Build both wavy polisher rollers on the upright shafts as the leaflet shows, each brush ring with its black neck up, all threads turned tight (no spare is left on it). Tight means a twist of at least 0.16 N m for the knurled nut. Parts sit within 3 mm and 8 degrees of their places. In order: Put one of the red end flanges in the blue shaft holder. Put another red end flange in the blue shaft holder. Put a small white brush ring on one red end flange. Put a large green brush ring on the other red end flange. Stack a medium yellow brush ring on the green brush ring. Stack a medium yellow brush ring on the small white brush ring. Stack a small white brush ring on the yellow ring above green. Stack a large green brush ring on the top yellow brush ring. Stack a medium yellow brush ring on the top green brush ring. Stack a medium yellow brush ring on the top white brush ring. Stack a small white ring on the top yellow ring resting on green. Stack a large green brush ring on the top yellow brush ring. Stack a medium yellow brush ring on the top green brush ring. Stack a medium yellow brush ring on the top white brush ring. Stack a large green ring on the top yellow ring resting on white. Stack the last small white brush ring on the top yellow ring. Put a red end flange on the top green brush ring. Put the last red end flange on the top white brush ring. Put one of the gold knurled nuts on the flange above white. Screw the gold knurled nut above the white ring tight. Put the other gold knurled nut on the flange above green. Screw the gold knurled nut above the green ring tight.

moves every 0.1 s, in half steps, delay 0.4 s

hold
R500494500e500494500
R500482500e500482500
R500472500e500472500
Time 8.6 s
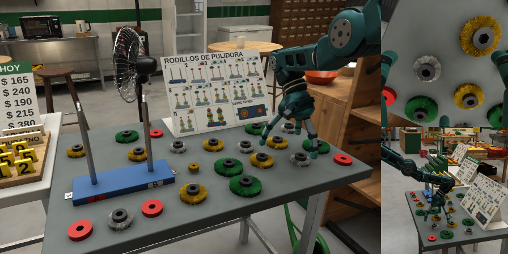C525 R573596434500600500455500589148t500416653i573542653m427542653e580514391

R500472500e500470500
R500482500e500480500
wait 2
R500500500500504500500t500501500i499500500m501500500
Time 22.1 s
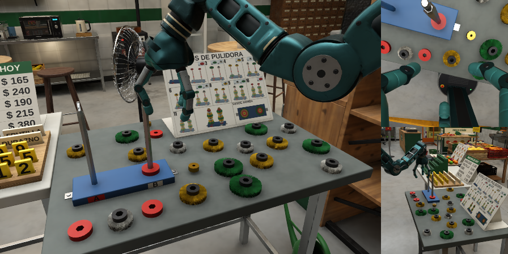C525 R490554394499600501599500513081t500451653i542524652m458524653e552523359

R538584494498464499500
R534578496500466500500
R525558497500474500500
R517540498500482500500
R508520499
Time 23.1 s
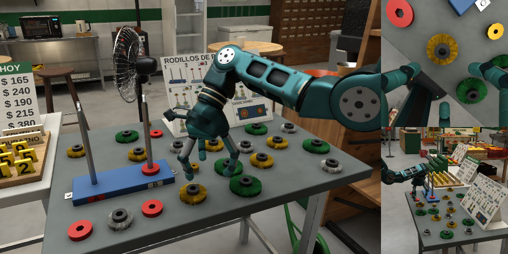C525 R507588390500600500578500562081t500451653i542524652m458524653e567534354

B500500527
R498498499 B500500545
B500500557
R497500497500498500500 B500500562
B500500560
B500500551
B500500536
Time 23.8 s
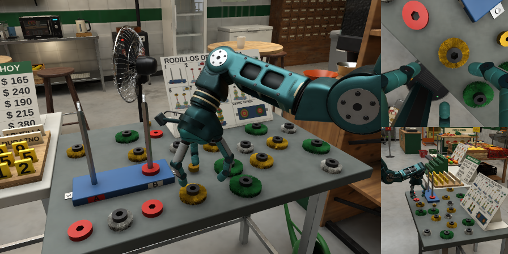C525 R502588383500600500574500567081t500451653i542524652m458524653e564534351

B500500517
B507500503
R502500503500502500500 B521500498
B537500499
B548500500
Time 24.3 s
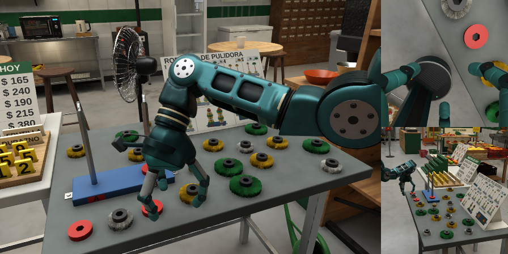C525 R488588360500600500558500581081t500451653i542524652m458524653e555534341

B552500499
B548500499
B538500500
B523500500
hold
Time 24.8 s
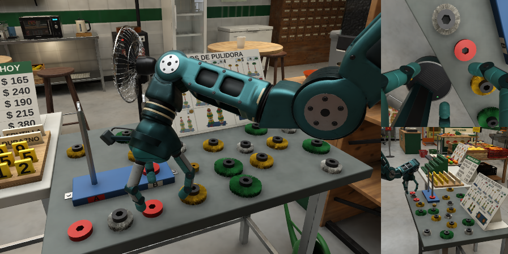C525 R479588369500600501559500581081t500451653i542524652m458524653e546534351

hold
hold
hold
hold
R504516502500494500500
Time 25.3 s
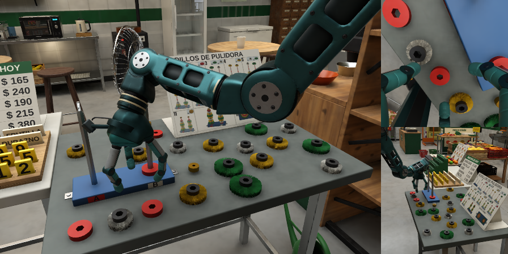C525 R467589383500600500559500581081t500451653i542524652m458524653e534534364

R516528495500486500500
R527540490500478500500
R531546487500474500500
R527544490500478500500
R518532494500484500500
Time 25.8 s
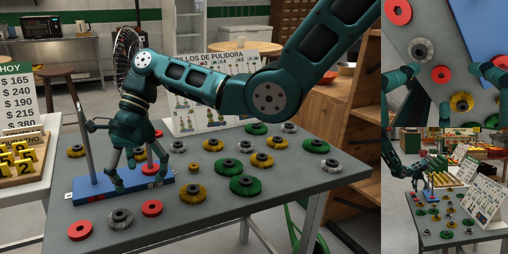C525 R468589383500600500557500582081t500451653i542524652m458524653e535534363

R509516498
R502506499
hold
R500498500500498500500
R500498500
